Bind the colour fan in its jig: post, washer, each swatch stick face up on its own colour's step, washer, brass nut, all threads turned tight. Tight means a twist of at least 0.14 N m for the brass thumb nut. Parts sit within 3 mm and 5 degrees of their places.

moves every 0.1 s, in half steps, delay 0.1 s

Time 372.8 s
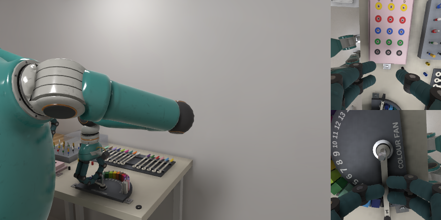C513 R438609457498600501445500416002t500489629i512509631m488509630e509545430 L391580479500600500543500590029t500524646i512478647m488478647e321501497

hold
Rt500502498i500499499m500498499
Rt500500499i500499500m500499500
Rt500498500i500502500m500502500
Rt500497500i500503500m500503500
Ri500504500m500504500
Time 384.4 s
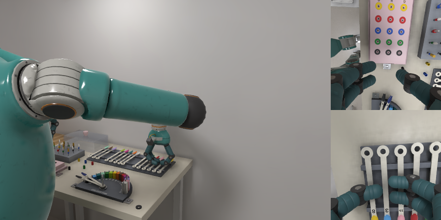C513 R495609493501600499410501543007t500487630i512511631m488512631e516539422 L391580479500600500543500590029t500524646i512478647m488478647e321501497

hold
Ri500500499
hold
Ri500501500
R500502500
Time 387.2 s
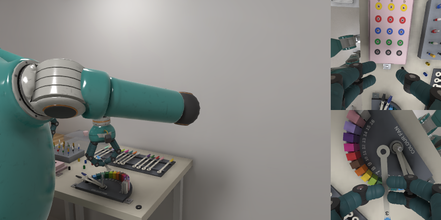C513 R446596463500600501414501448002t500490630i512509631m488509631e512538429 L391580479500600500543500590029t500524646i512478647m488478647e321501497

R488506494498494501500
hold
hold
R500504500
R500510500
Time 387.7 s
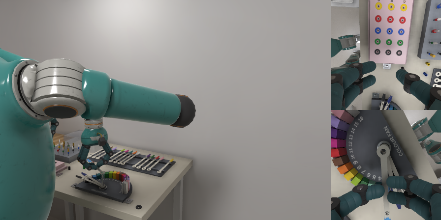C513 R441597461500600500418500442002t500490630i512509631m488509631e510540431 L391580479500600500543500590029t500524646i512478647m488478647e321501497

R502514499
R502518499
R499530498
R499540498
R500536500
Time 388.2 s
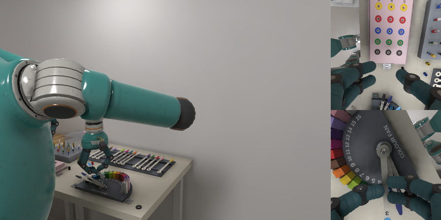C513 R442602460500600500418500443002t500490630i512509631m488509631e510543430 L391580479500600500543500590029t500524646i512478647m488478647e321501497

R500526500
R500514500
hold
hold
R500496500508500504500
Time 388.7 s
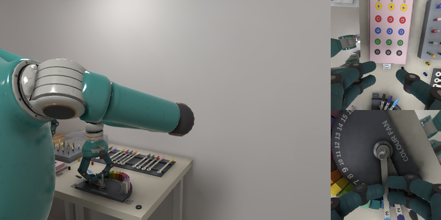C513 R441608460500600500418500443002t500490630i512509631m488509631e510546429 L391580479500600500543500590029t500524646i512478647m488478647e321501497

R500492500514500510500
hold
R500500500500498500500
R498506501492498496500
R498506501490500492500
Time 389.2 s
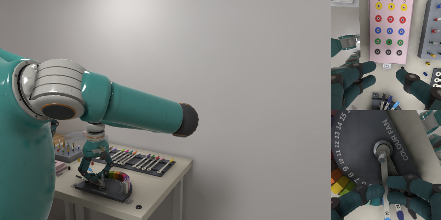C513 R442607460496600505418500442002t500490630i512509631m488509631e512545426 L391580479500600500543500590029t500524646i512478647m488478647e321501497

R500504500491500494500
hold
hold
hold
R499496498508500504500
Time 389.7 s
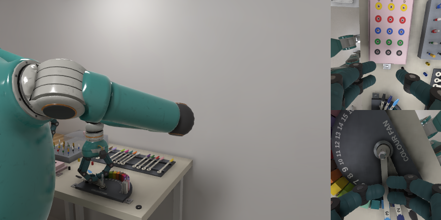C513 R441608460500600500419500442002t500490630i512509631m488509631e510546429 L391580479500600500543500590029t500524646i512478647m488478647e321501497

R501492497514500510500
hold
R500500500500502500500
R499504503494502495500
R499506503490500492500
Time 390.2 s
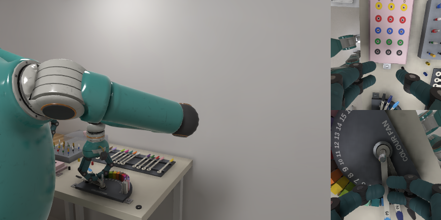C513 R441607460496600505418500442002t500490630i512509631m488509631e512546426 L391580479500600500543500590029t500524646i512478647m488478647e321501497

R500504500491500494500
R500502500
hold
hold
Rt500503498i500498499m500497498
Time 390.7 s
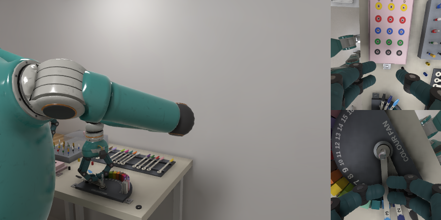C513 R442608460500600500418500443002t500490630i512509631m488509631e510546429 L391580479500600500543500590029t500524646i512478647m488478647e321501497

Rt500501499i500499499m500499499
Rt500499500i500501500m500501500
Rt500498500i500503500m500503500
Rt500496500i500504500m500504500
Ri500504500m500504500
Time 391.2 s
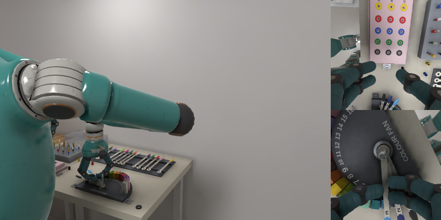C513 R442608460500600500418500443005t500488630i512510631m488510630e510546429 L391580479500600500543500590029t500524646i512478647m488478647e321501497

hold
hold
R500498500
R500492500
R500486500
R500484500
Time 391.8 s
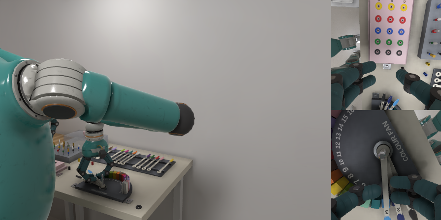C513 R442607460500600500418500443011t500485630i512514631m488514631e510546429 L391580479500600500543500590029t500524646i512478647m488478647e321502497

R500486500
R500492500
hold
hold
R503486512500510500500t500502500
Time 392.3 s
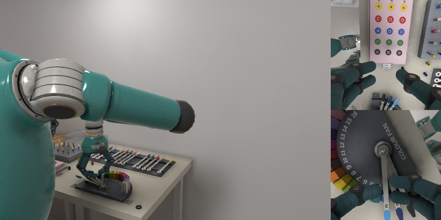C513 R441605460500600500418500443011t500485630i512514631m488514631e510544429 L391580479500600500543500590029t500524646i512478647m488478647e321501497

R508476529499522498500t500504498i500498499m500498499
R517482561501540497500t500502500i500498500m500498500
R525496592501556497500t500502499i500499499
R530502611501564497500t500503499i500498499m500498499
R530500618502568496500t500499500i500499500m500499500
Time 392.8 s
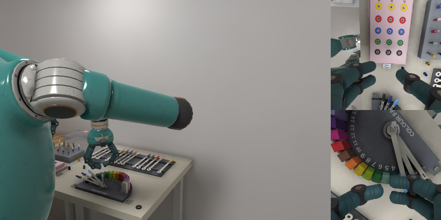C513 R445601473501600500405501468007t500488629i512512630m488512630e508542433 L391580479500600500543500590029t500524646i512478647m488478647e321501497

R533500618502568496500
R532502617502568496500t500498501i500500501m500500501
R529506606502564496500
R525510590502556496500
R516522559502534496500
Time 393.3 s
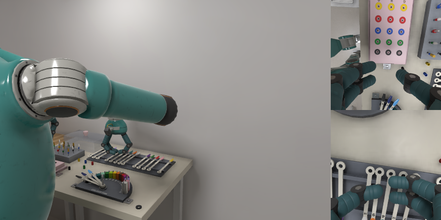C513 R453602503502600498404502529007t500488629i512511631m488511631e497543444 L391580479500600500543500590029t500524646i512478647m488478647e321501497

R508532529
R503524508502502499500
hold
hold
R499508498501498502500
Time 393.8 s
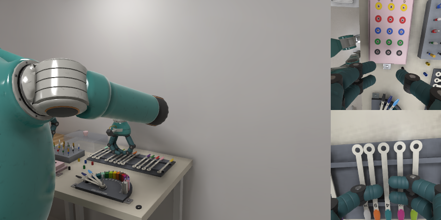C513 R456607512503600498410503544007t500488629i512511631m488511631e492544448 L391580479500600500543500590029t500524646i512478647m488478647e321501497

R498516497502498503500
R499518496
R500514500
R500508500
hold
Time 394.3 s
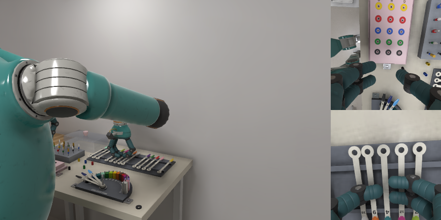C513 R456609511501600499410502543007t500488629i512511631m488511631e492546447 L391580479500600500543500590029t500524646i512478647m488478647e321502497

Rm500501500
hold
hold
Rt500504500i500496500m500496500
Rt500505500i500495500
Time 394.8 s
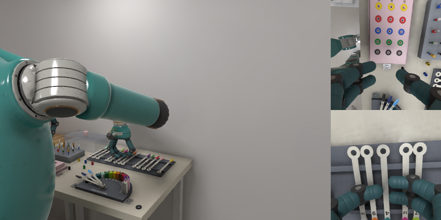C513 R455610511502600499410502543006t500488629i512511631m488511630e492546447 L391580479500600500543500590029t500524646i512478647m488478647e321502497

Ri500495500m500495500
Rt500500499i500499499m500500499
Rt500502498i500498498m500498499
Rt500504497i500497498m500497498
R500498500i500497498
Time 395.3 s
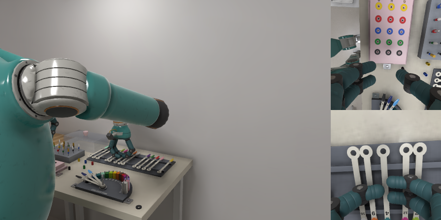C513 R455610511502600499410502543002t500489630i512509631m488509630e492546447 L391580479500600500543500590029t500524646i512478647m488478647e321502497

R500482500500496500500
R499460498500490500500
R497436485501474502500e522462497
R491428462499458503500
R482450425498450501500
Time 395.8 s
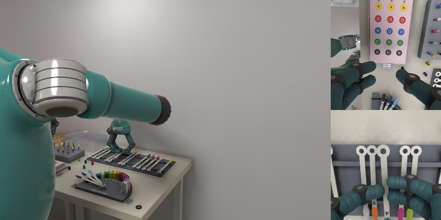C513 R455602510501600500406501535002t500490630i512509631m488509630e495542446 L391580479500600500543500590029t500524646i512478647m488478647e321501497

R473482390498446501500
R471496372498446501500
R469498371498448504500
R470502375498450504500
R471504384497452502500
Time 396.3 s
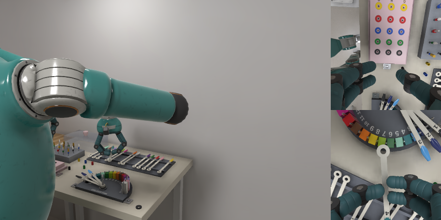C513 R448595482501600501401501487002t500490630i512509631m488509630e507540435 L391580479500600500543500590029t500524646i512478647m488478647e321501497

R479506413498464501500
R487510446498478501500
R493510476
R498504494498498501500
hold
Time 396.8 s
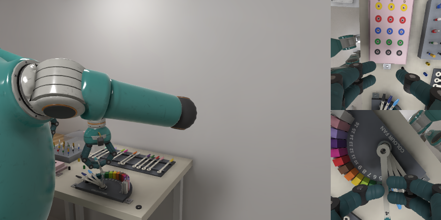C513 R444597462500600500408500460002t500490630i512509631m488509630e511541429 L391580479500600500543500590029t500524646i512478647m488478647e321501497

hold
R498506501
R498510501500498500500
R500514500
R500516500
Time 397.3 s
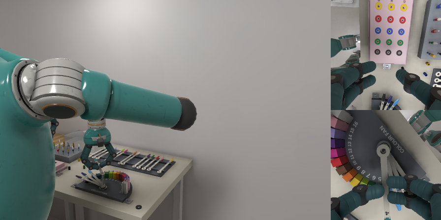C513 R443598462500600500409500459002t500490630i512509631m488509630e511542429 L391580479500600500543500590029t500524646i512478647m488478647e321501497

R499528498
R499538498
R500536500
R500526500
hold
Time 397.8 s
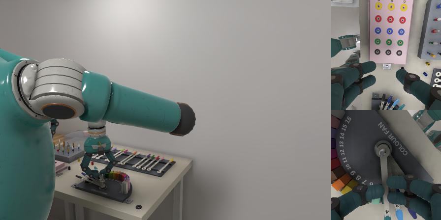C513 R443606462500600500409500459002t500490630i512509631m488509630e510546428 L391580479500600500543500590029t500524646i512478647m488478647e321501497

R500504500
hold
hold
R502496499509500503500
R502492499517500508500
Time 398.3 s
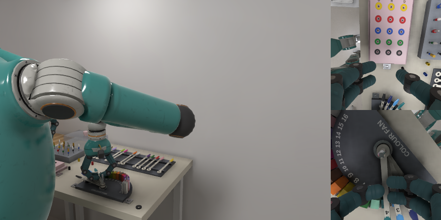C513 R443608462500600500409500459002t500490630i512509631m488509630e510547427 L391580479500600500543500590029t500524646i512478647m488478647e321501497

hold
R500502500501500502500
R498506501491500497500
R498508501485500493500
R501504502489500495500
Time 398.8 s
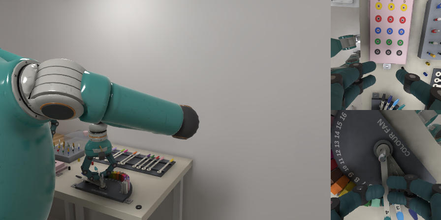C513 R443607462497600505409500459002t500490630i512509631m488509630e512547425 L391580479500600500543500590029t500524646i512478647m488478647e321501497

hold
hold
R500500500
Ri500498499m500498499
Rt500501499i500499500m500499500
